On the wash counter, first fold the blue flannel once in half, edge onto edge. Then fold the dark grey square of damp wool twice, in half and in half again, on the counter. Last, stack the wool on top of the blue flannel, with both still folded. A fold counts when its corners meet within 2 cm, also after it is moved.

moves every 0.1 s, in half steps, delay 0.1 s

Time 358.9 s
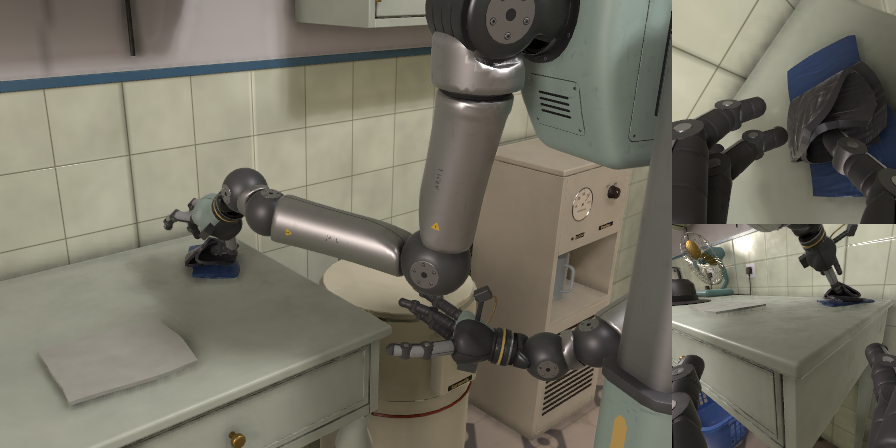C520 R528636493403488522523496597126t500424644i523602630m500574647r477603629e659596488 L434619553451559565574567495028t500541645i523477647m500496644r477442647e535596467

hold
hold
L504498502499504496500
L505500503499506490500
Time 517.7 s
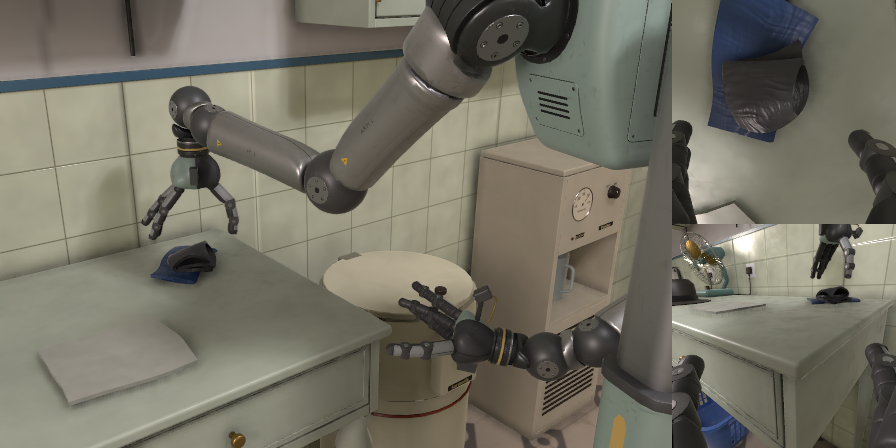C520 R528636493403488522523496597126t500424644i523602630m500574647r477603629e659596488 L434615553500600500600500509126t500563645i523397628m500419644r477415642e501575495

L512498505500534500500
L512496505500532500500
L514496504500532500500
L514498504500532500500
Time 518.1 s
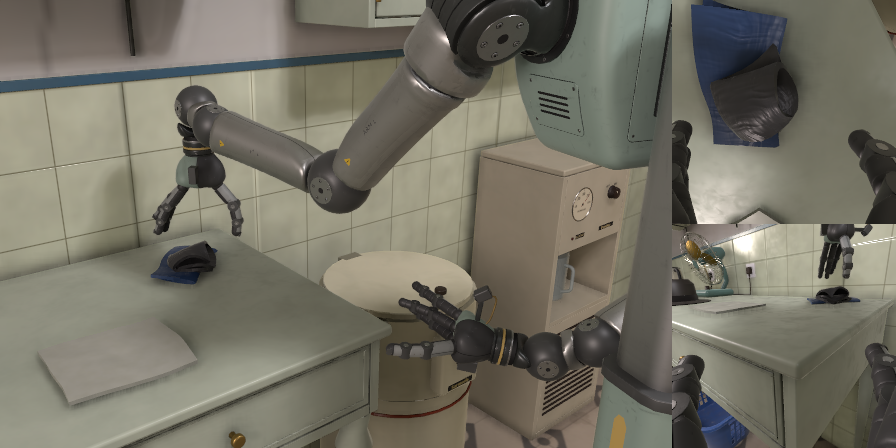C520 R528636493403488522523496597126t500424644i523602630m500574647r477603629e659596488 L436615554500600499599500486126t500563645i523397628m500419644r477415642e502575496

L512498505500532500500e505494512
L512496505502534499500
L512498505502532499500
L512498505500532500500
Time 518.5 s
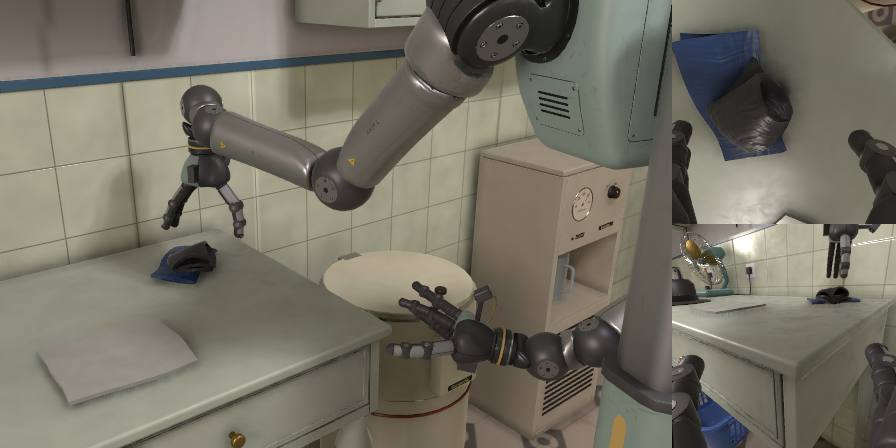C520 R528636493403488522523496597126t500424644i523602630m500574647r477603629e659596488 L439615556500600500591500459126t500563645i523397628m500419644r477415642e504574498

L512496505500532500500
L514496504500534500500
L514498504500532500500
L512498505500532500500
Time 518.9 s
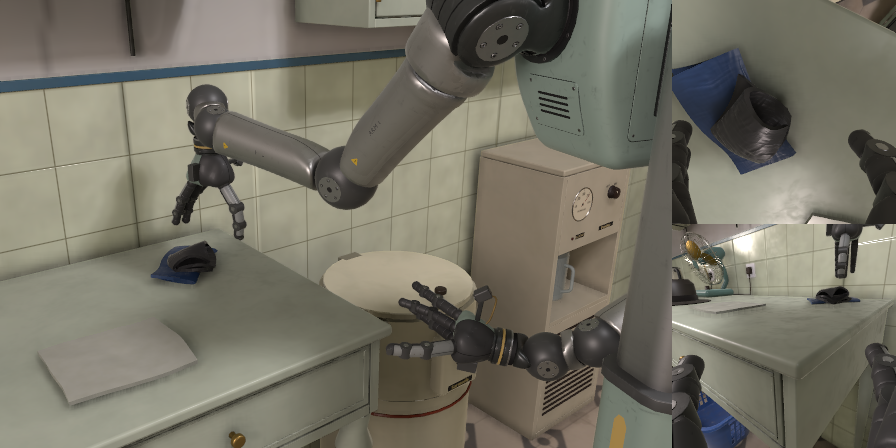C520 R528636493403488522523496597126t500424644i523602630m500574647r477603629e659596488 L441615557500600500580500440126t500563645i523397628m500419644r477415642e505574499

L512496505500534500500
L512496505500534500500
L511498504500530500500
L508498501500518500500
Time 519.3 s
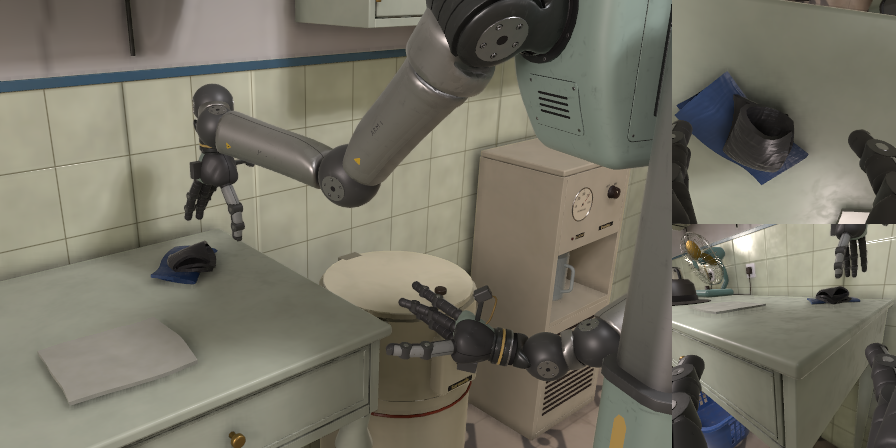C520 R528636493403488522523496597126t500424644i523602630m500574647r477603629e659596488 L443615558499600500561500420126t500563645i523397628m500419644r477415642e506574501

hold
hold
L486498499504502502500
L470496499505504503500
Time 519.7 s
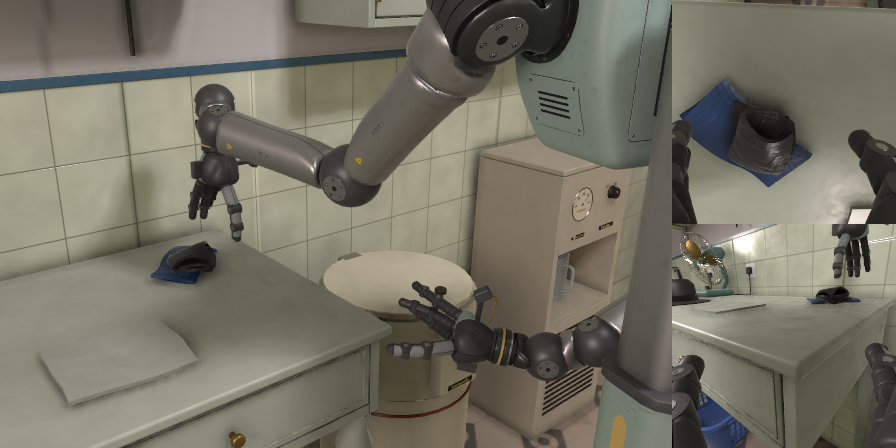C520 R528636493403488522523496597126t500424644i523602630m500574647r477603629e659596488 L443615558499600500558501419126t500563645i523397628m500419644r477415642e506574501

L463496497507504505500
L464496495510504505500
L465496496510506505500
L466496498508506506500
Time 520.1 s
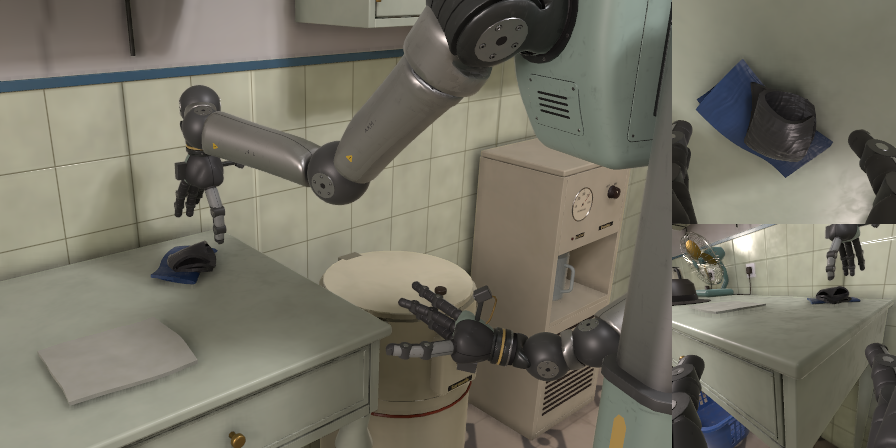C520 R528636493403488522523496597126t500424644i523602630m500574647r477603629e659596488 L434615558496600507555508417126t500563645i523397628m500419644r477415642e500572499

L466496498508506506500
L468496496507504505500
L479496497504502502500
hold
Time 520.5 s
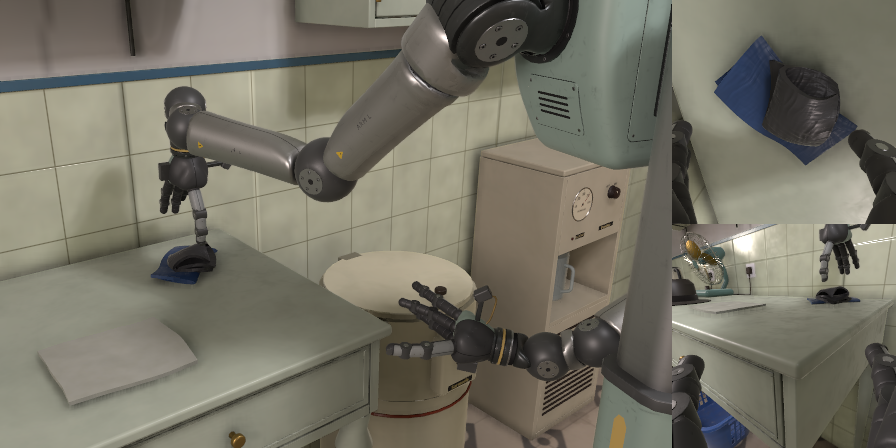C520 R528636493403488522523496597126t500424644i523602630m500574647r477603629e659596488 L427614558493599511552513415126t500563645i523397628m500419644r477415642e496570497

hold
L504496499501500502500
hold
hold
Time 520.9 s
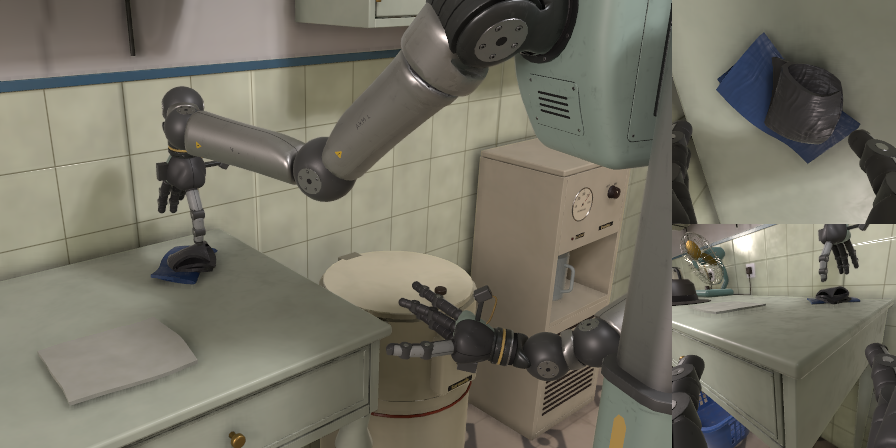C520 R528636493403488522523496597126t500424644i523602630m500574647r477603629e659596488 L427614558493599512551514415126t500563645i523397628m500419644r477415642e496570497

L494500502
L487500506
L487502506
L488502505
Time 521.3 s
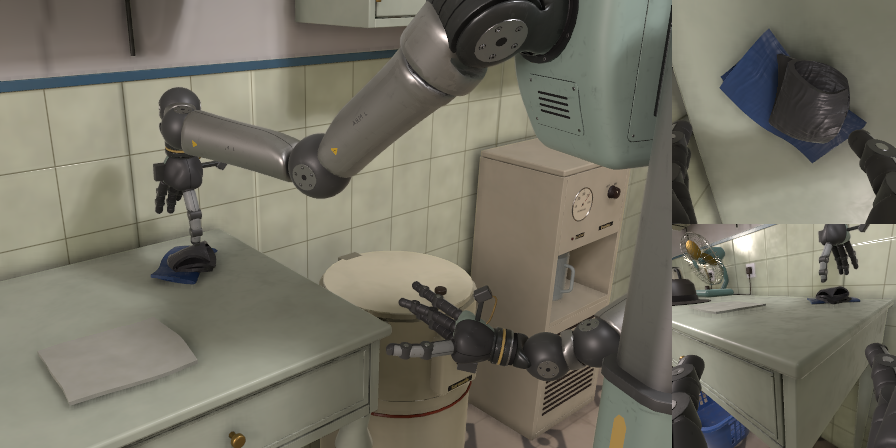C520 R528636493403488522523496597126t500424644i523602630m500574647r477603629e659596488 L424615559493599512551514415126t500563645i523397628m500419644r477415642e493568496

L493504504
L496506501
L498510501
L500512500
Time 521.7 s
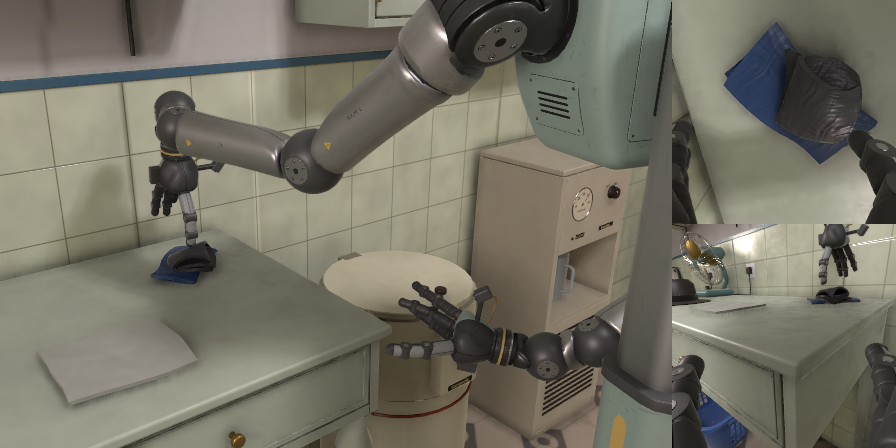C520 R528636493403488522523496597126t500424644i523602630m500574647r477603629e659596488 L422617560493599512551514415126t500563645i523397628m500419644r477415642e491567496

hold
hold
L504498499
L504498499
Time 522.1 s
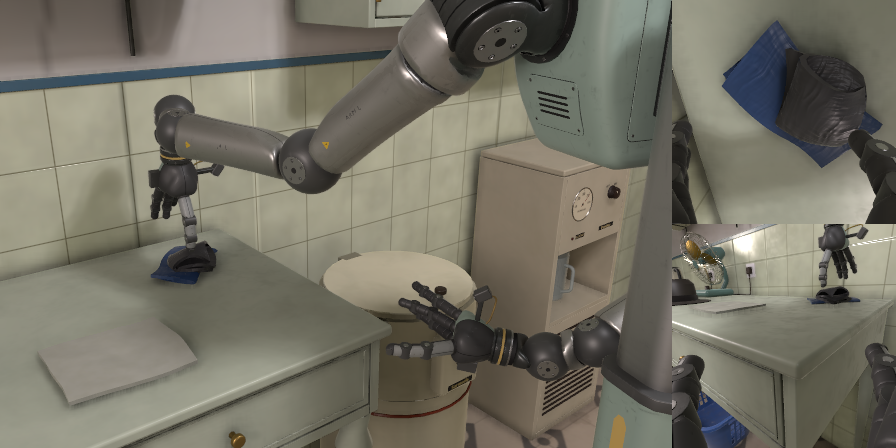C520 R528636493403488522523496597126t500424644i523602630m500574647r477603629e659596488 L422618560493599512551514415126t500563645i523397628m500419644r477415642e491567496

hold
hold
L503498500
L504500499
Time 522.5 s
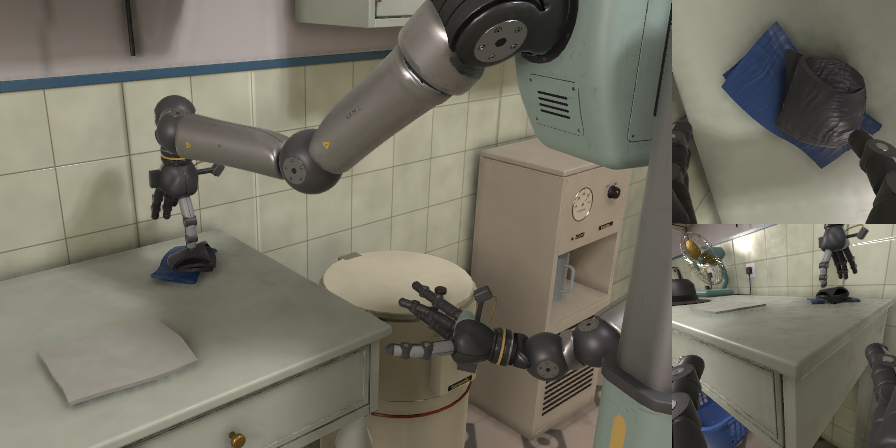C520 R528636493403488522523496597126t500424644i523602630m500574647r477603629e659596488 L422619560493599512551514415126t500563645i523397628m500419644r477415642e491567496

L504502499
L506502500
L506500500
L506500500
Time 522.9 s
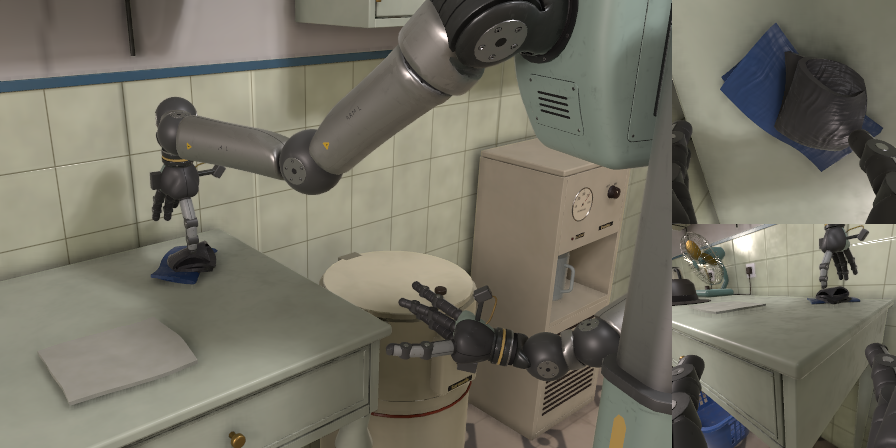C520 R528636493403488522523496597126t500424644i523602630m500574647r477603629e659596488 L423619560493599512551514415126t500563645i523397628m500419644r477415642e491567495

L506502500
L506502500
L506500500
L504500499
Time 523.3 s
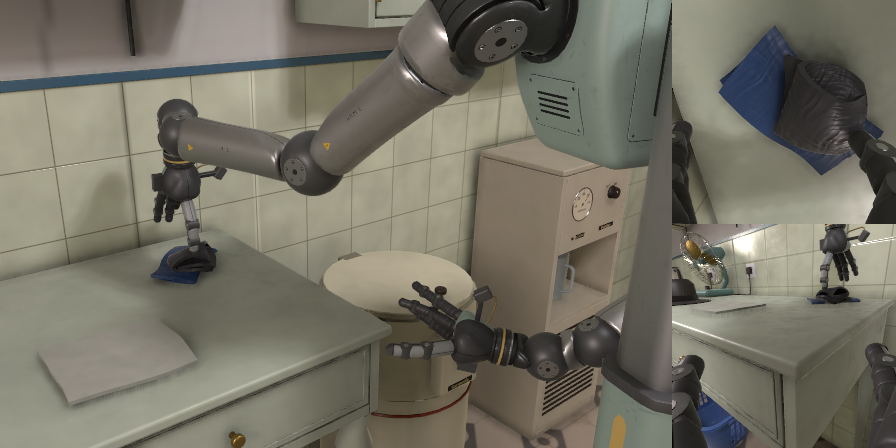C520 R528636493403488522523496597126t500424644i523602630m500574647r477603629e659596488 L424620561493599512551514415126t500563645i523397628m500419644r477415642e492567495

L504500499
hold
hold
hold
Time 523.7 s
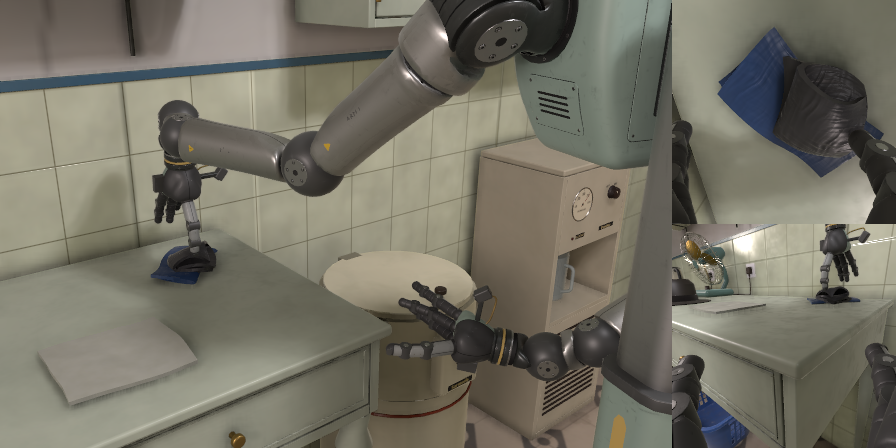C520 R528636493403488522523496597126t500424644i523602630m500574647r477603629e659596488 L424621561493599512551514415126t500563645i523397628m500419644r477415642e492568495

L504498499
hold
L504500499
L506500500
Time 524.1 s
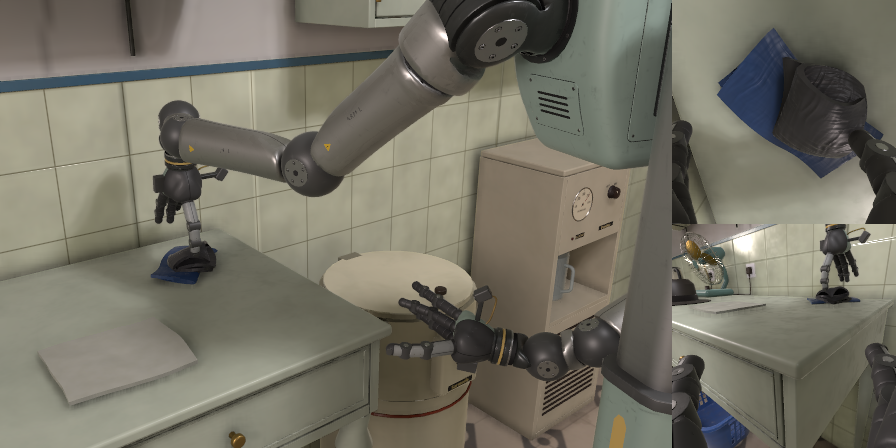C520 R528636493403488522523496597126t500424644i523602630m500574647r477603629e659596488 L424621561493599512551514415126t500563645i523397628m500419644r477415642e492568495

L506500500
L506500500
hold
L504500499
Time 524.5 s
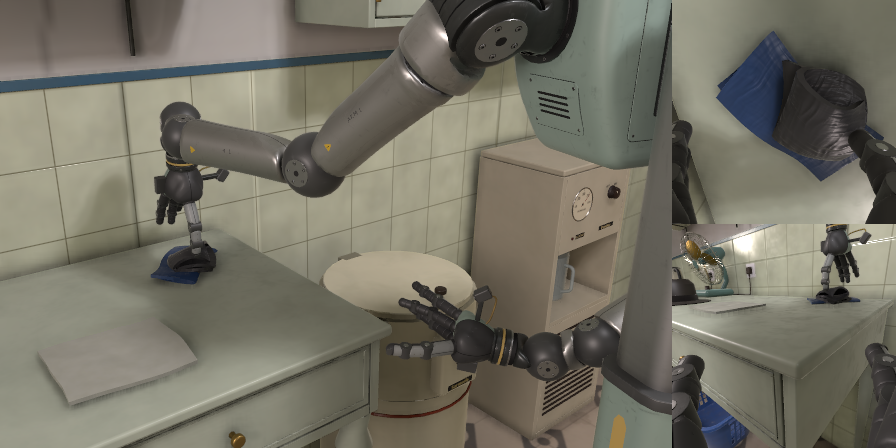C520 R528636493403488522523496597126t500424644i523602630m500574647r477603629e659596488 L425622561493599512551514415126t500563645i523397628m500419644r477415642e492568495

L504500499
L506500500
hold
hold
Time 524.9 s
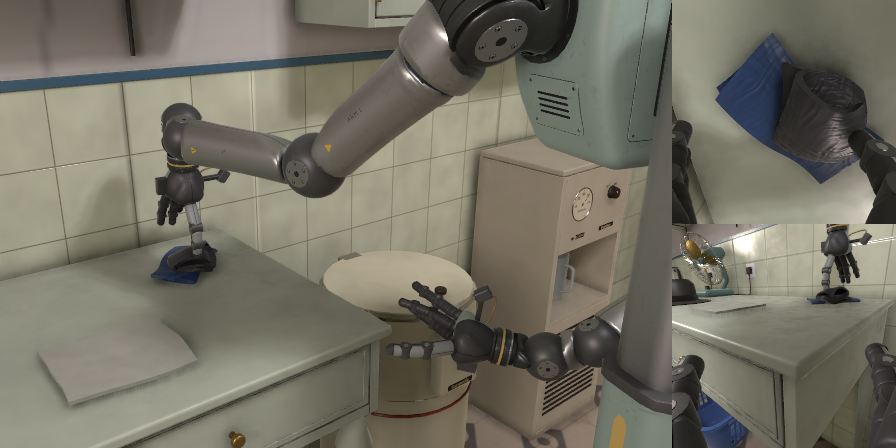C520 R528636493403488522523496597126t500424644i523602630m500574647r477603629e659596488 L425622561493599512551514415126t500563645i523397628m500419644r477415642e492568495

hold
L503500497
L504500499
L503500500
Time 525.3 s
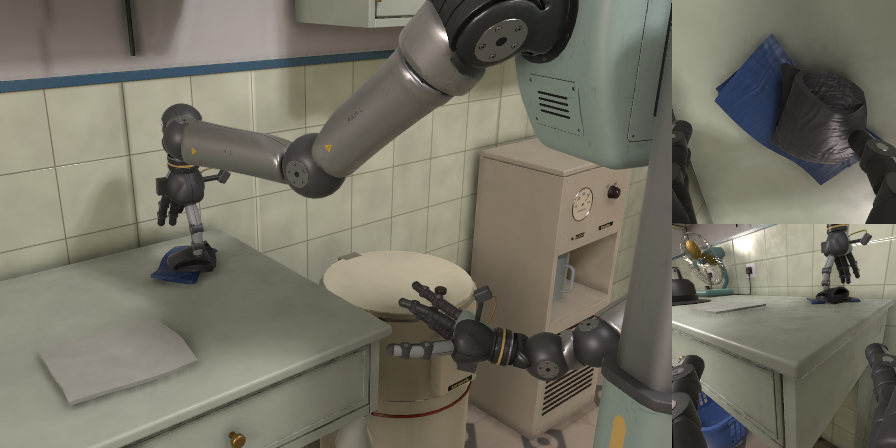C520 R528636493403488522523496597126t500424644i523602630m500574647r477603629e659596488 L425623561493599512551514415126t500563645i523397628m500419644r477415642e492568495

L503500500
L504500499
L504500499
L506502500
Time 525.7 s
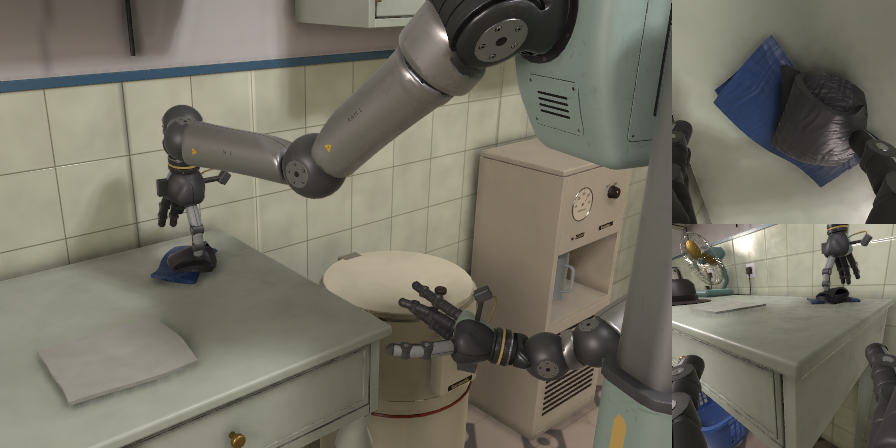C520 R528636493403488522523496597126t500424644i523602630m500574647r477603629e659596488 L425623562493599512551514415126t500563645i523397628m500419644r477415642e492568495

hold
hold
hold
L503500500
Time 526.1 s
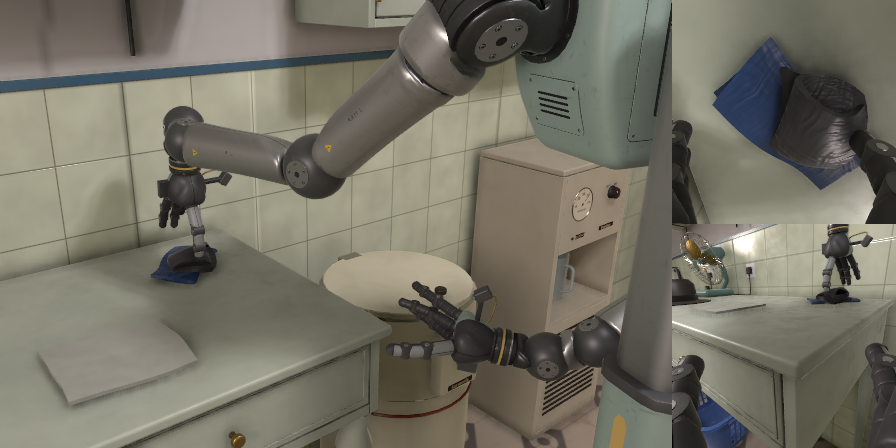C520 R528636493403488522523496597126t500424644i523602630m500574647r477603629e659596488 L426624562493599512551514415126t500563645i523397628m500419644r477415642e493569495

hold
L503500500
L503500500
L503502500
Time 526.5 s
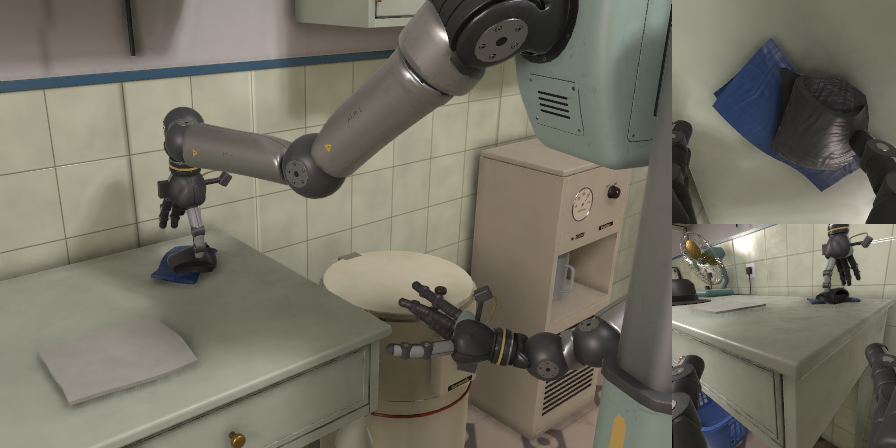C520 R528636493403488522523496597126t500424644i523602630m500574647r477603629e659596488 L426624562493599512551514415126t500563645i523397628m500419644r477415642e492568495

hold
hold
hold
L503496497
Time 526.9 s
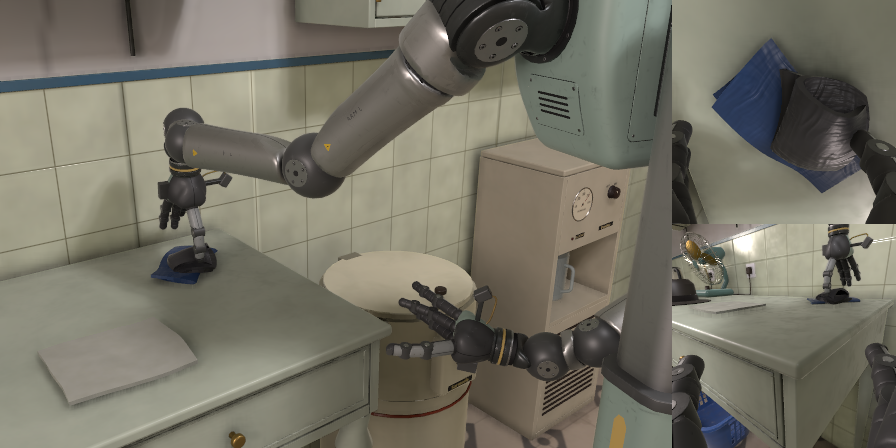C520 R528636493403488522523496597126t500424644i523602630m500574647r477603629e659596488 L426625562493599512551514415126t500563645i523397628m500419644r477415642e492568495

L504494499
L504494499
L502492499
L502492499
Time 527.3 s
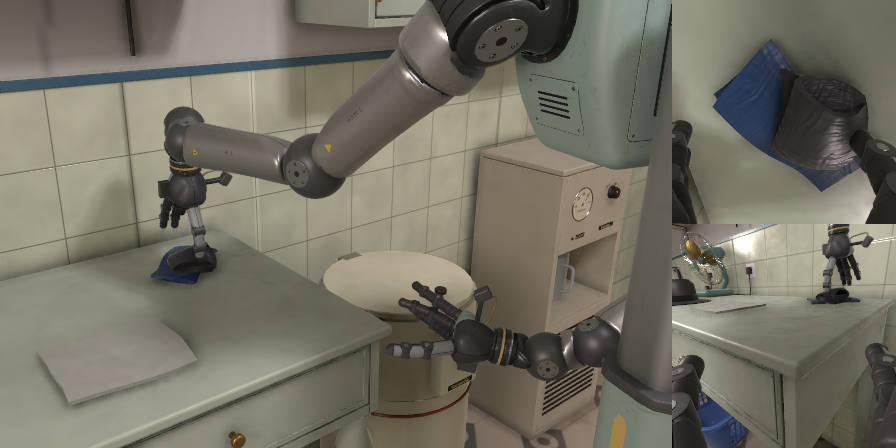C520 R528636493403488522523496597126t500424644i523602630m500574647r477603629e659596488 L426624562493599512551514415126t500563645i523397628m500419644r477415642e492568495

L504492499
L504492499
L502492499
L502492499
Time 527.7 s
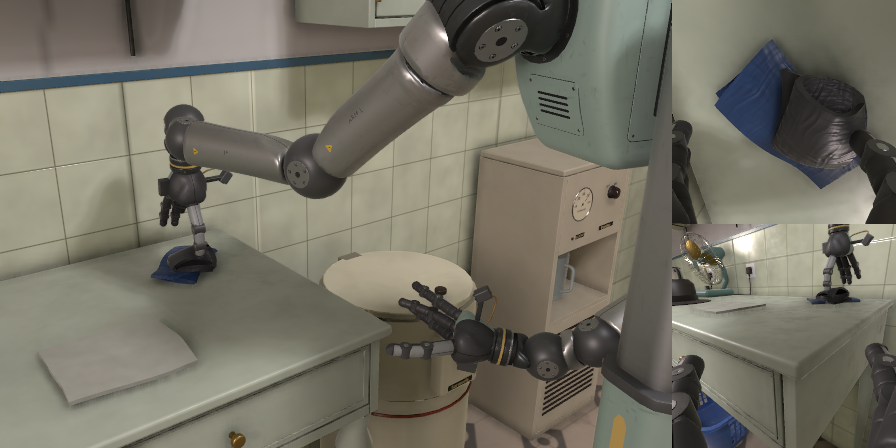C520 R528636493403488522523496597126t500424644i523602630m500574647r477603629e659596488 L426623562493599512551514415126t500563645i523397628m500419644r477415642e493569495

L503492497
L504490499
hold
L502494499
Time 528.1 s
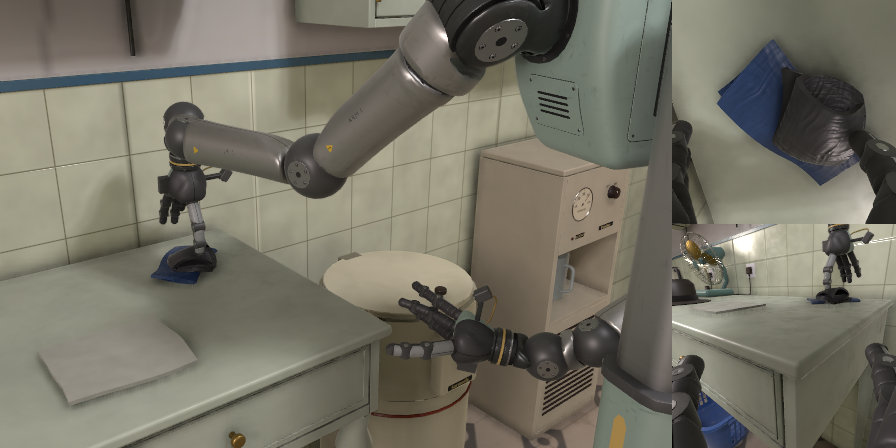C520 R528636493403488522523496597126t500424644i523602630m500574647r477603629e659596488 L426622562493599512551514415126t500563645i523397628m500419644r477415642e493569495

hold
hold
hold
L505490496
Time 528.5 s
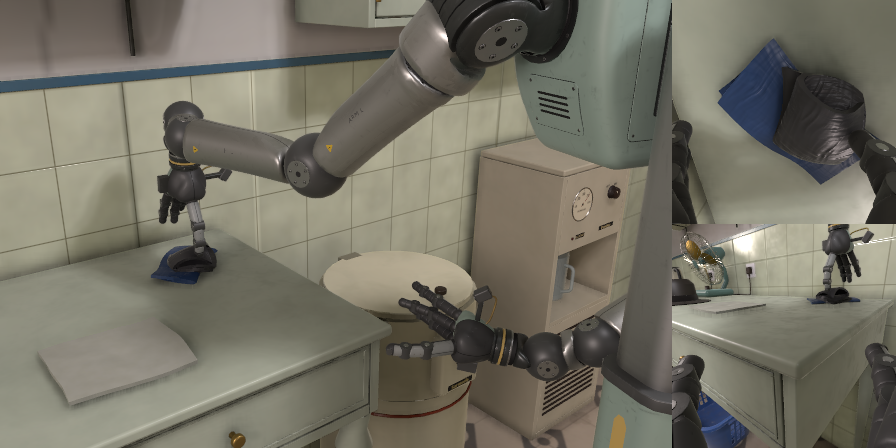C520 R528636493403488522523496597126t500424644i523602630m500574647r477603629e659596488 L426621562493599512551514415126t500563645i523397628m500419644r477415642e493568495

L505484493
L506482492
L506480492
L505480493
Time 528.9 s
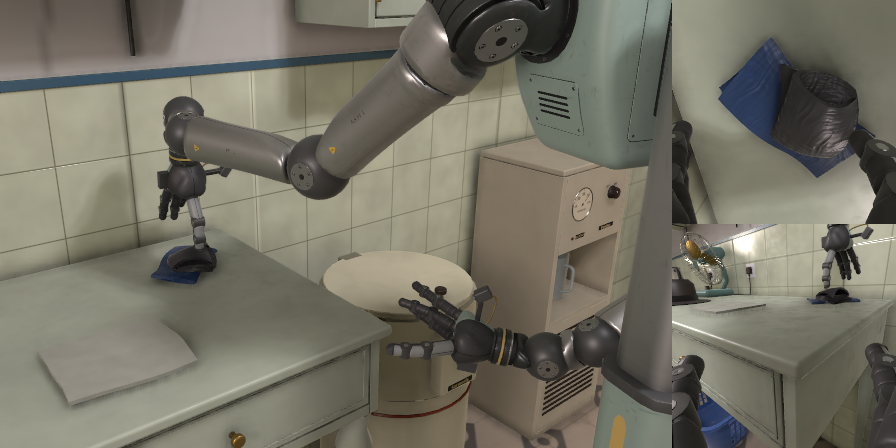C520 R528636493403488522523496597126t500424644i523602630m500574647r477603629e659596488 L426618561493599512551514415126t500563645i523397628m500419644r477415642e494569496

L505484493
L505488496
hold
hold
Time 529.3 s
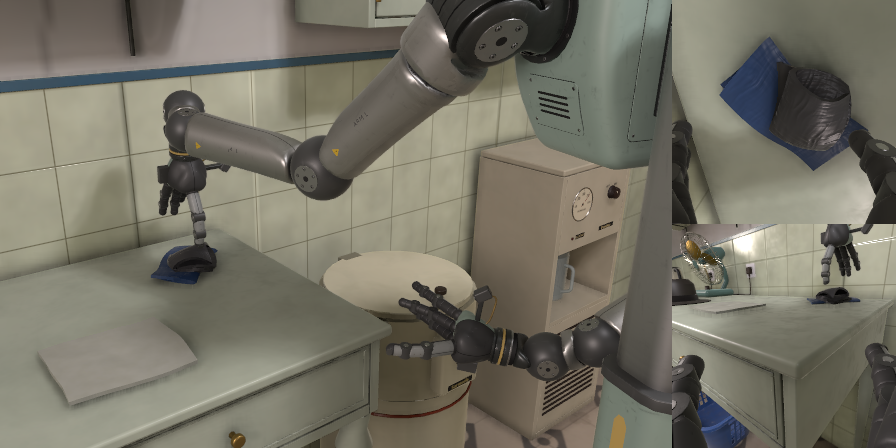C520 R528636493403488522523496597126t500424644i523602630m500574647r477603629e659596488 L427616560493599512551514415126t500563645i523397628m500419644r477415642e495570497

hold
L488490489499484498500
L475482477499470498500
L468478472499464498500
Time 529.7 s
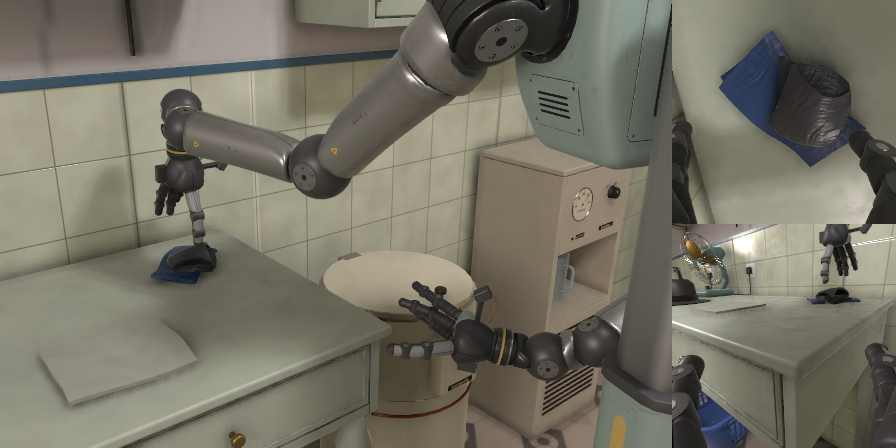C520 R528636493403488522523496597126t500424644i523602630m500574647r477603629e659596488 L423614558493599511561513422126t500563645i523397628m500419644r477415642e494569496

L471482472497466500500
L472484474497466500500
L475488474499466498500
L475492474499464498500
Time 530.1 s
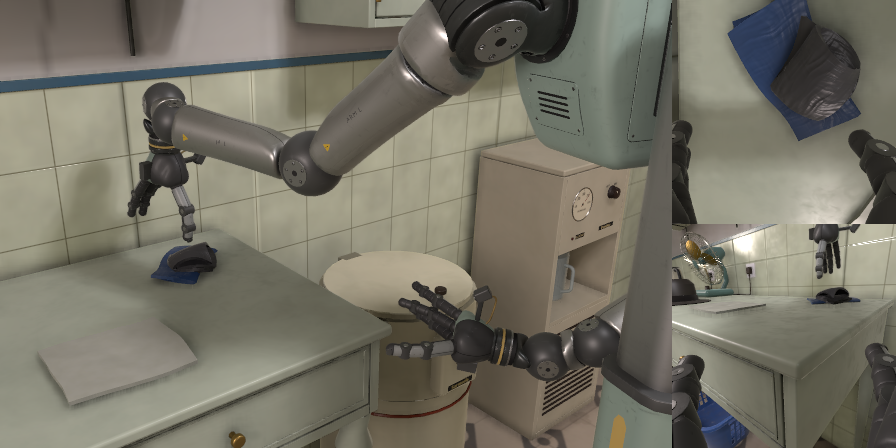C520 R528636493403488522523496597126t500424644i523602630m500574647r477603629e659596488 L417612552492599507579511440126t500563645i523397628m500419644r477415642e490567494

L475496471499464498500
L478498471499466498500
L478500471499466498500
L479500470500466500500
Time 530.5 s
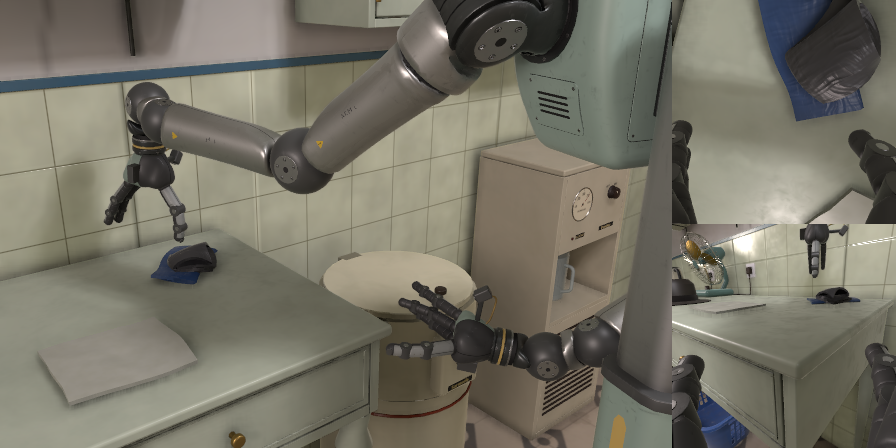C520 R528636493403488522523496597126t500424644i523602630m500574647r477603629e659596488 L412612547492600504591509460126t500563645i523397628m500419644r477415642e488566493

L479502470500466500500
L481502469499464498500
L482502470499464498500
L484504469499466498500
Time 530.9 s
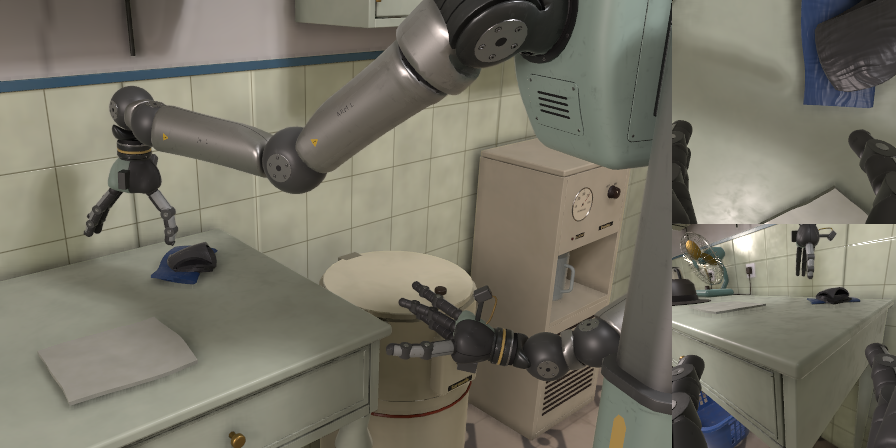C520 R528636493403488522523496597126t500424644i523602630m500574647r477603629e659596488 L406613539493600501599507490126t500563645i523397628m500419644r477415642e485565489

L484506469499466498500
L484506466499464498500
L485506468500466500500
L485508468502466499500
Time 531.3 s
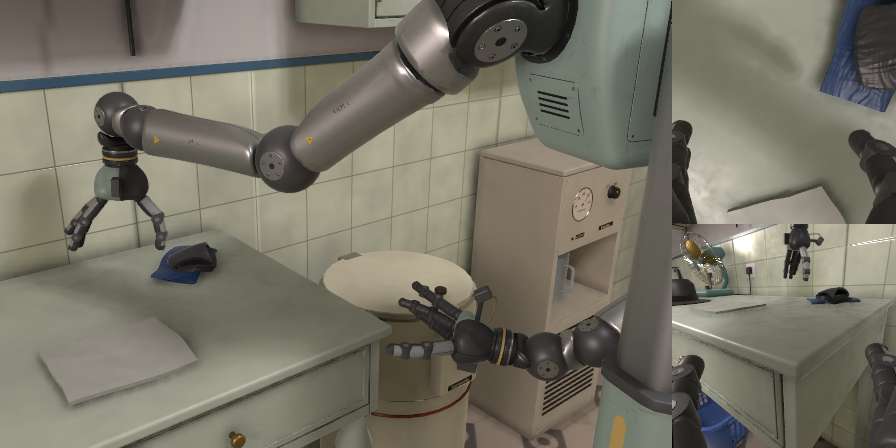C520 R528636493403488522523496597126t500424644i523602630m500574647r477603629e659596488 L402615533494600499598506516126t500563645i523397628m500419644r477415642e483564487

L487512469500466497500
L487522466500466497500
L488532465502466496500
L490542464502466496500
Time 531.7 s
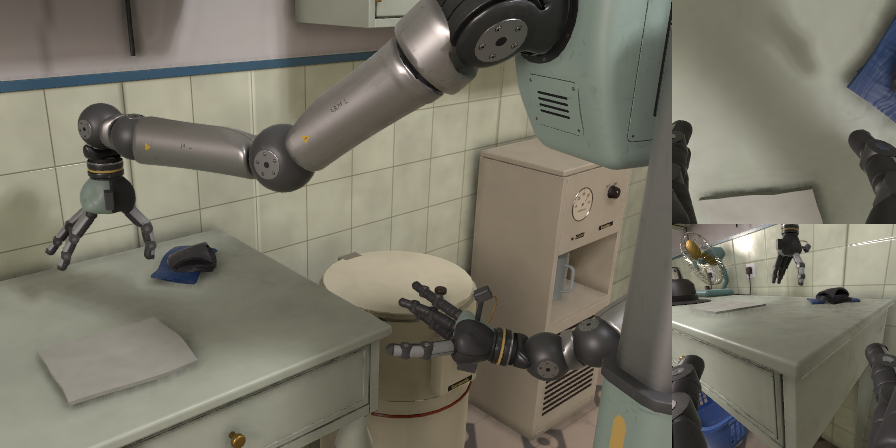C520 R528636493403488522523496597126t500424644i523602630m500574647r477603629e659596488 L398620526498600499591502541126t500563645i523397628m500419644r477415642e481563485

L491544465502468496500
L497528479500482497500
L502506493500494500500
hold
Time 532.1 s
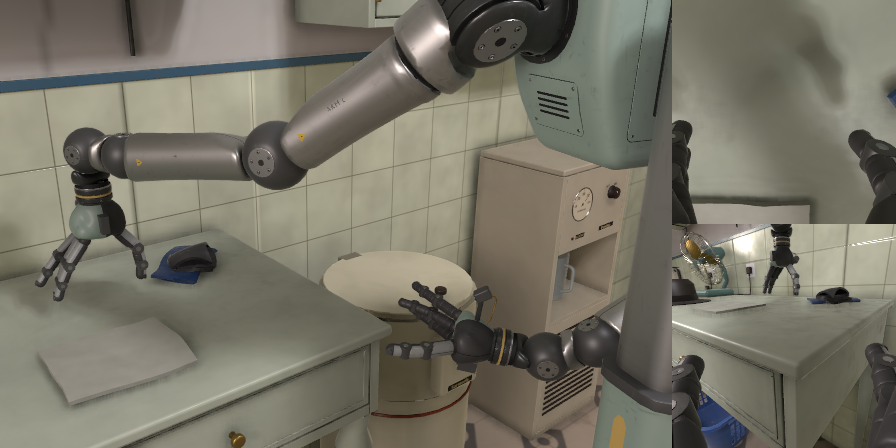C520 R528636492403488522523496597126t500424644i523602630m500574647r477603629e659596488 L397627521500600500584500555126t500563645i523397628m500419644r477415642e479561484

L504496499
L500498500503500500500
L491496513513502502500
L482494529522504507500
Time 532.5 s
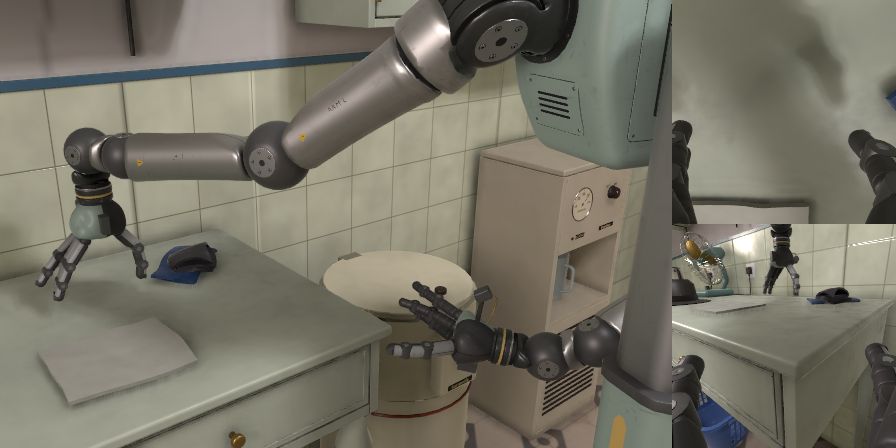C520 R528636493403488522523496597126t500424644i523602630m500574647r477603629e659596488 L396627522500600504584498554126t500563645i523397628m500419644r477415642e479561484

L478496535526506509500
L476496537529506509500e489484502
L476496534528506508500e487480498
L476496534529506509500e483480499
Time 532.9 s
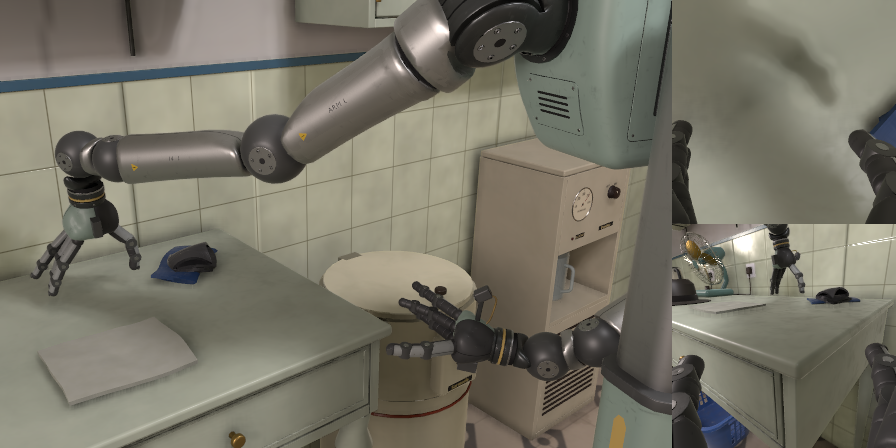C520 R528636493403488522523496597126t500424644i523602630m500574647r477603629e659596488 L390627531494597524587493550126t500563645i523397628m500419644r477415642e477558485

L476498534528504508500e482472500
L478496532526504509500e476468497
L489496520517504507500e483478496
hold
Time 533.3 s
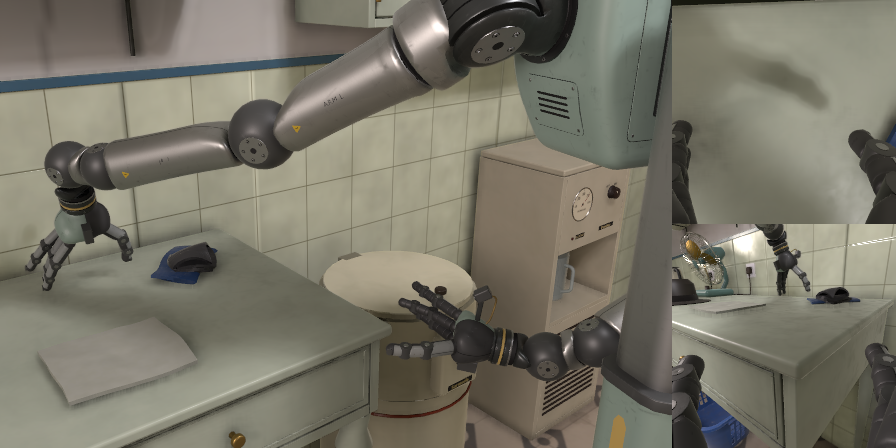C520 R528636493403488522523496597126t500424644i523602630m500574647r477603629e659596488 L385627537490591540588490545126t500563645i523397628m500419644r477415642e474554485

hold
hold
hold
hold
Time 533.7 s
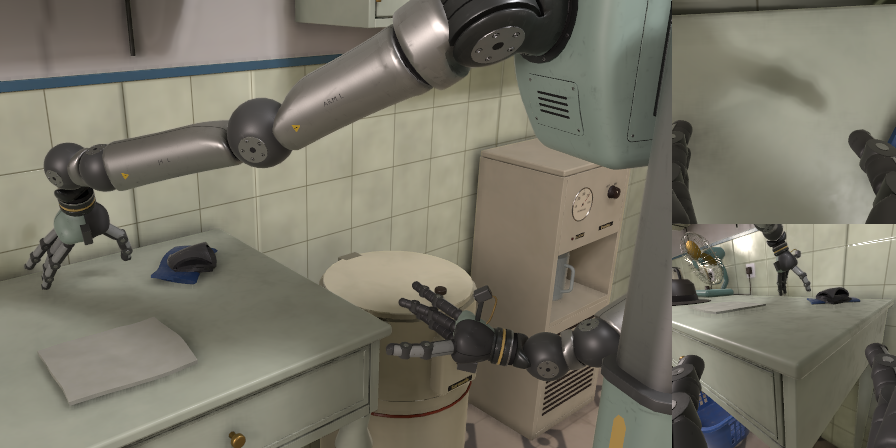C520 R528636493403488522523496597126t500424644i523602630m500574647r477603629e659596488 L385627538490591541589490545126t500563645i523397628m500419644r477415642e474553485

hold
L506496498
hold
hold
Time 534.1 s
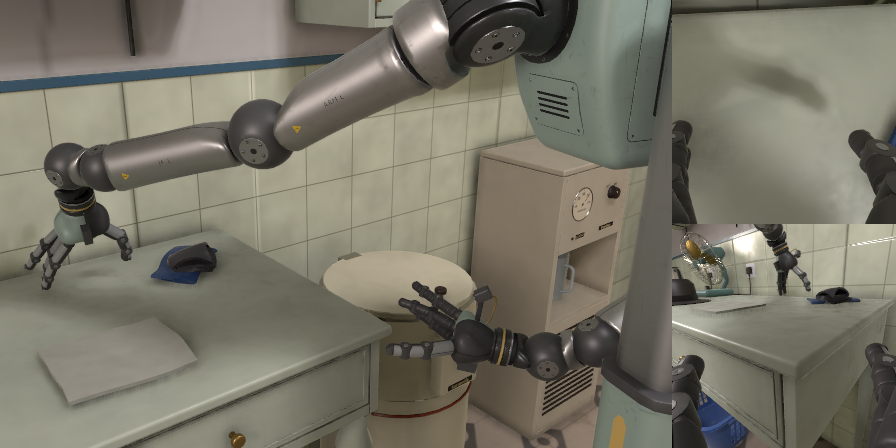C520 R528636493403488522523496597126t500424644i523602630m500574647r477603629e659596488 L385627538490591541589490545126t500563645i523397628m500419644r477415642e474554485

hold
Lt500504501i500505504m500506502r500506502
Lt500506502i500514511m500507503r500511505
Lt500506501i500516511
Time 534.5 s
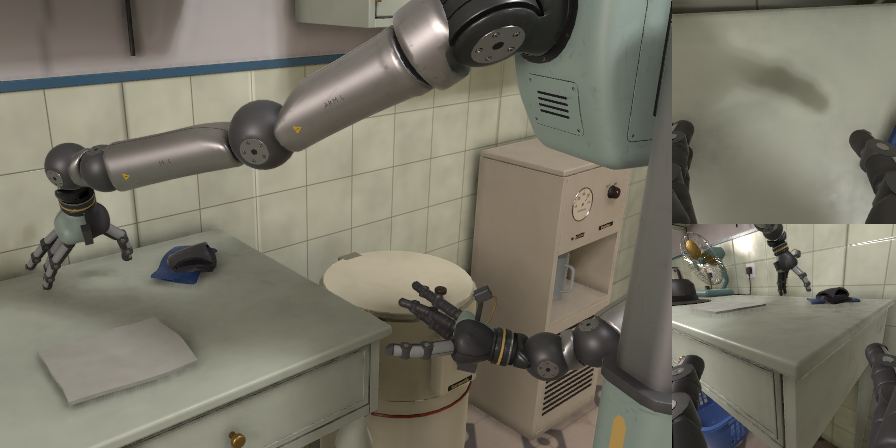C520 R528636493403488522523496597126t500424644i523602630m500574647r477603629e659596488 L385627538490591541589490545125t500565645i523399630m500422645r477418643e474554485

Lt500507500i500516511
Lt500509498i500516509
Li500514507
hold
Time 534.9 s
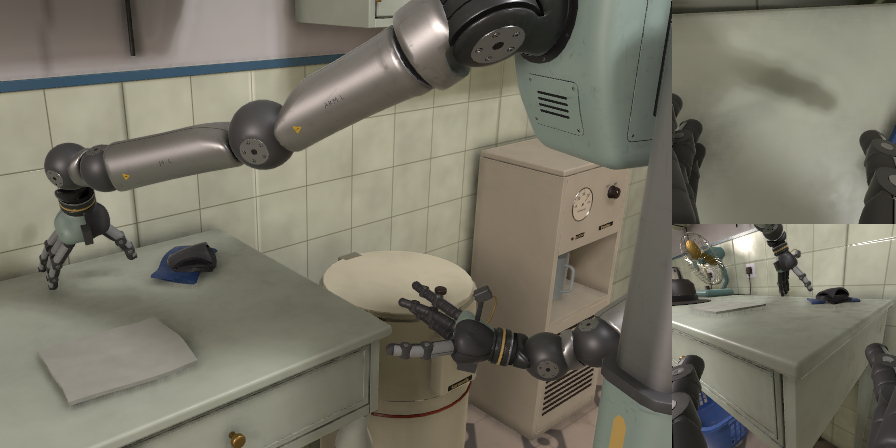C520 R528636493403488522523496597126t500424644i523602630m500574647r477603629e659596488 L385627538490591541589490545126t500576645i523421644m500426647r477426646e474554485

hold
hold
L510486494494512502500
L516478491488526508500
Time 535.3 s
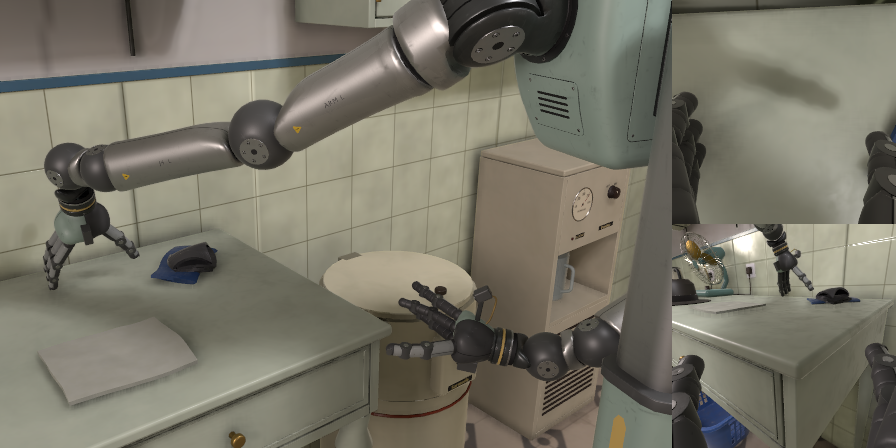C520 R528636493403488522523496597126t500424644i523602630m500574647r477603629e659596488 L385626537490591540589490544126t500577644i523426646m500426647r477426647e474554485

L519476491487532509500
L519478494487532509500
L517480496487530509500
L519482497487530509500
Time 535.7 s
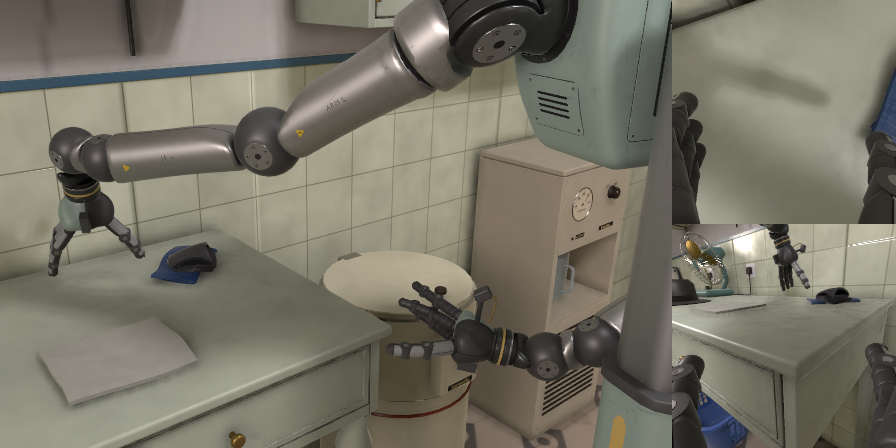C520 R528636493403488522523496597126t500424644i523602630m500574647r477603629e659596488 L389622536492595532598501520126t500577644i523426646m500426647r477426647e476557485

L518482500487532509500
L517482501485532507500
L517484501485530507500
L517486504487532509500
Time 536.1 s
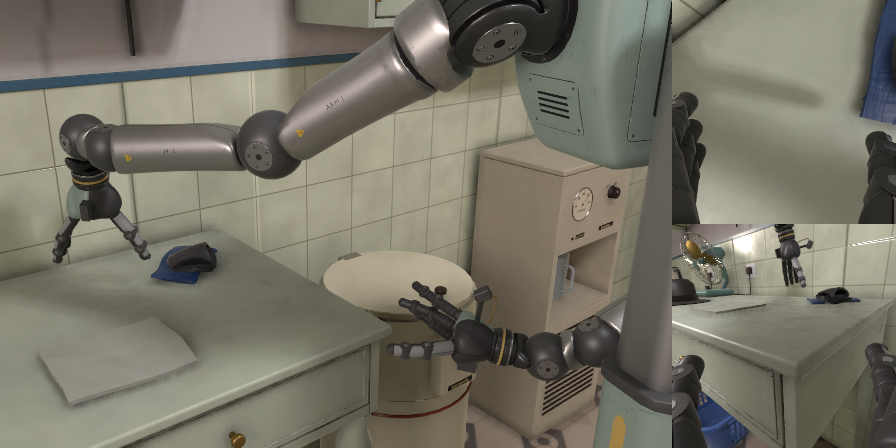C520 R528636493403488522523496597126t500424644i523602630m500574647r477603629e659596488 L392619536492597522600509496126t500577644i523426646m500426647r477426647e477558485

L518492506487532509500
L520492504487530509500
L518494506488530510500
L519496507489532509500
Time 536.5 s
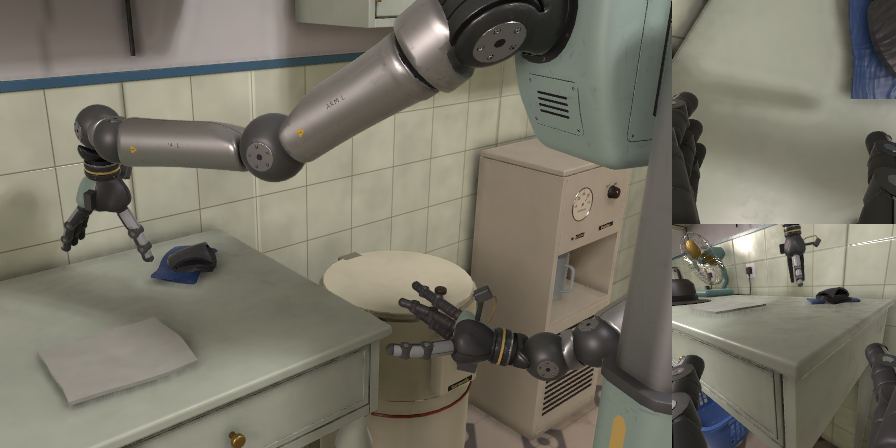C520 R528636493403488522523496597126t500424644i523602630m500574647r477603629e659596488 L395618538489598515595514471126t500577644i523426646m500426647r477426647e479560485

L518496508492532509500
L516498512492534509500
L516498515491532511500
L517496520492532512500
